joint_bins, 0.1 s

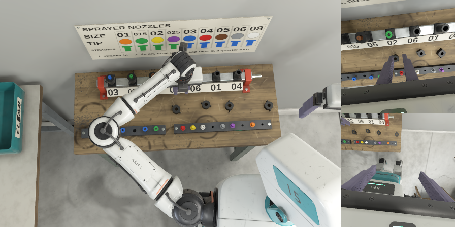R joints 152 22 -95 79 -34 116 -112, 300 -100 494, 0 0 -100, 0 -100 0, 128. L joints 102 55 -98 103 96 -90 56, 458 280 130, 0 1 -100, 15 -99 -1, 26. Torso joints 385. Base. Camera 46 279 1399, 25 2 -97, 6 -100 -1

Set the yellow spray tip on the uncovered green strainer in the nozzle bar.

128 128 128 128 128 128 128 255 125 132 128 143 126 131 142 52 128 128 128 128
